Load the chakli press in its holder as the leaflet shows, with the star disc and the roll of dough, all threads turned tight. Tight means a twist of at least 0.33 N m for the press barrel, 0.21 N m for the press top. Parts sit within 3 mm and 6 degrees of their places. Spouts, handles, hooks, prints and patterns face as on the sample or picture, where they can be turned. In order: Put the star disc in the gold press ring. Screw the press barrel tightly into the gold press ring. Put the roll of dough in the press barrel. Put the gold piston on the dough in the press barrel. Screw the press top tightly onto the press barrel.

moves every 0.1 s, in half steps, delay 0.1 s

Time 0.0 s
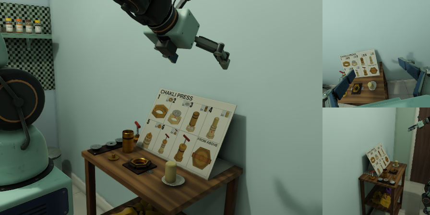C515 R526516422551550570580502440138e420443339

hold
B500501500
B501505500
B501509500
B501514500
B502518500
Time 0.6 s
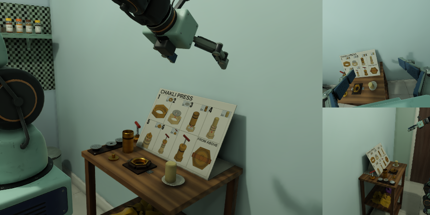C515 R525516424551550570580502440138e418443340

B503522500
B503526501
B503529501
B503532500
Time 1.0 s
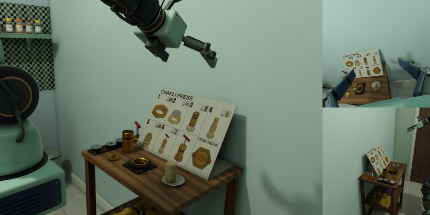C515 R519516431551550570580502440138e412443348

B504534500
B504535500
B504536501
B504537501
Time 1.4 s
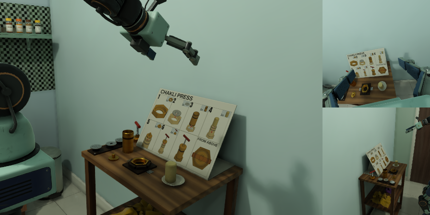C515 R509516442551550570580502440138e403443359

B504537500
B504536500
B504535500
B504532501
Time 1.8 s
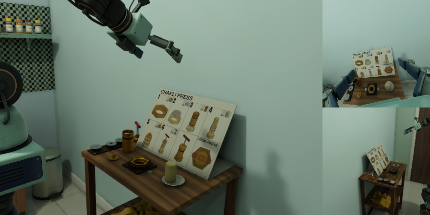C515 R499516455551550570580502440138e392443371

B503530501
B503528500
B503526500
B502521500
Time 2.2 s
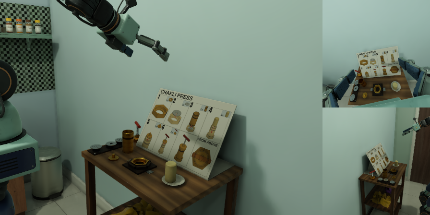C515 R490516466551550570580502440138e383443382

B502517500
B502513500
B501509500
hold
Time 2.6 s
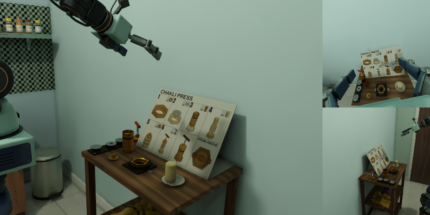C515 R484516472551550570580502440138e378443388

hold
hold
hold
hold
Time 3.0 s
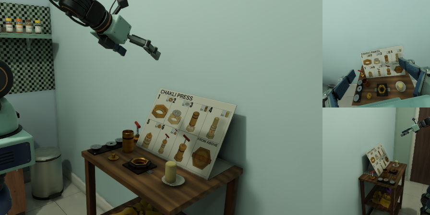C515 R484516472551550570580502440138e377443389

R518500518498502502460
R540502540498504504460
R556508560496504504460
R566510570494506506460
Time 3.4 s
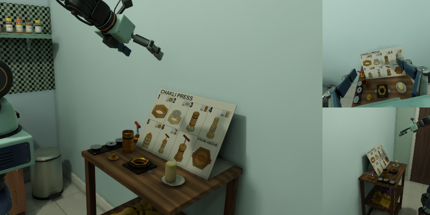C515 R488516477551551569579503439125e382441394

R564514580494508506460
R558520586496508506468
R548530590496508506500
R534540586494508506500
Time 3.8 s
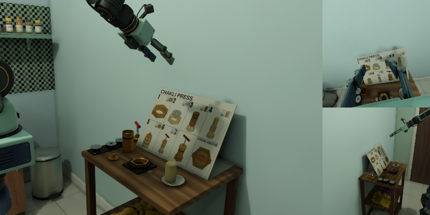C515 R502520494551557564576504435068e397439415

R514550586494508504500
R496560582496508504500
R474570574496508506500
R460570562494510506500
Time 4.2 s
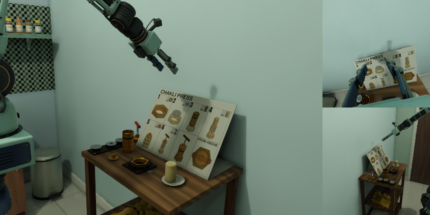C515 R506531512552563558572504431066e406442433

R446572548494510506500
R436576540494508506500e470518570
R432574532494506506500
R426574530494508506500
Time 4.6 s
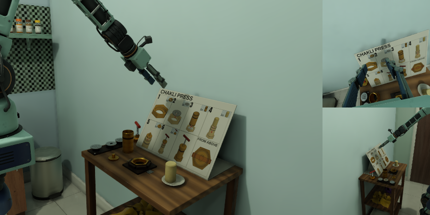C515 R495547524553568552567504426066e404445445

R426570522494510504500
R420570518494508504500
R418568514496508506500
R416572510494508506500
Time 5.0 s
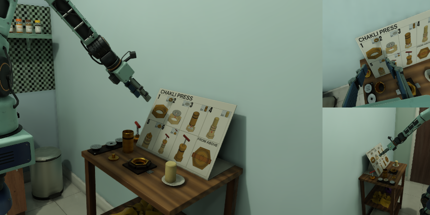C515 R479563529553572545562503422066e389452462

R418570508494508506500
R418570506494508506500e428546536
R420568504494508506500e430546530
R426562502494508506500e448536522
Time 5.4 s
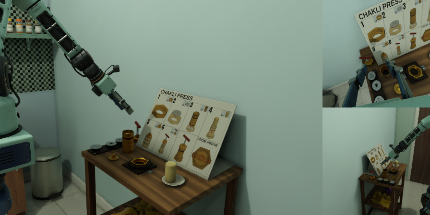C515 R461579531552576539557503418066e372462472

R438554498492510506500
R450546498492508506500
R466536498496506504500
R480528498496506504500
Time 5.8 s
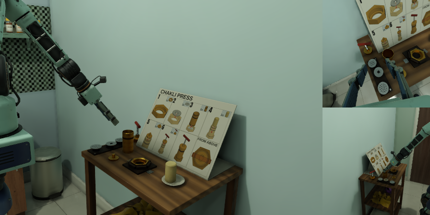C515 R447590531552579531551500414066e364468475

R490514498
hold
R500500500
hold
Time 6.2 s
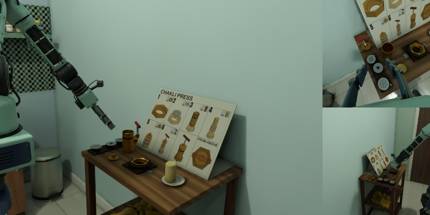C515 R444594531552581529549500413066e364470477

hold
hold
R506512506500500500494
R512528512
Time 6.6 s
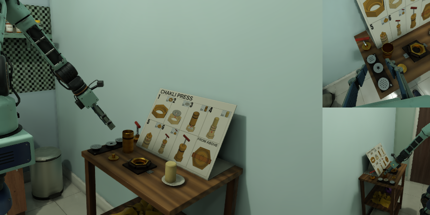C515 R444594531551581529549500413066e364470477

R510544510
R506554506
R502556502e472564534
R502552500e470562528
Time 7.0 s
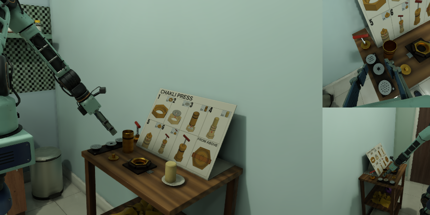C515 R446603533551581528549500413060e363479483

R500542500e478550520
R500534500e486542516
R500524498e490528510
R500518498e494520508
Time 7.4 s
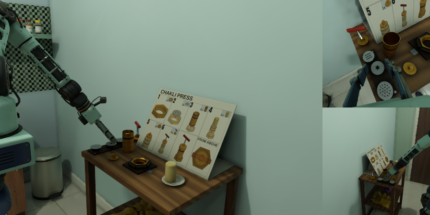C515 R446613533551581528549500413060e358490488

R500510500e496510504
Re500504502
hold
R498500500502500500485
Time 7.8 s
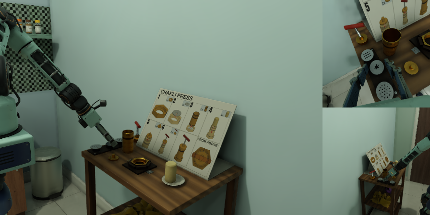C515 R446615533551581529549500413060e357493490

hold
R500500500500500500500
hold
hold
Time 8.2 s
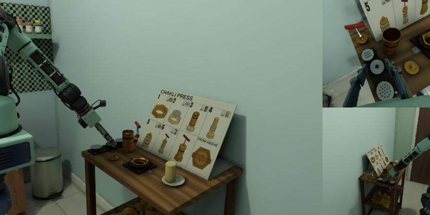C515 R446615533551581529549500413060e356493489

hold
hold
hold
hold
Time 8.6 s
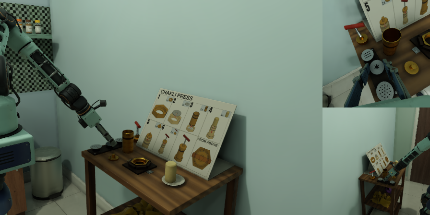C515 R446615533551581529549500413048e357493489

R500498500500500500496
hold
R500500500
hold
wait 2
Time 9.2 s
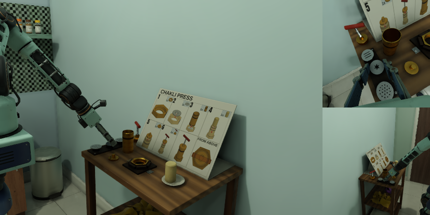C515 R446615533551581529549500413047e357493489

R500482500
R500460500
R500436498500498500500
R504420496498496500500
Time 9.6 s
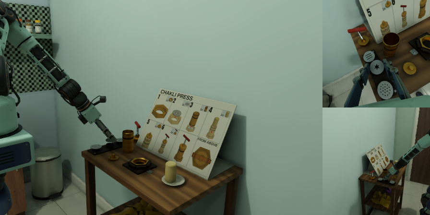C515 R446609533551581529549500413047e358488488

R512414488498488502500
R526416476496478504500
R542436458496470504500
R556460444496468504500e552458472
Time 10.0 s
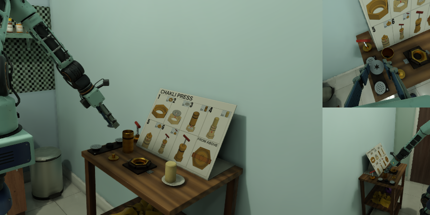C515 R450591529546582534560499420047e368468477

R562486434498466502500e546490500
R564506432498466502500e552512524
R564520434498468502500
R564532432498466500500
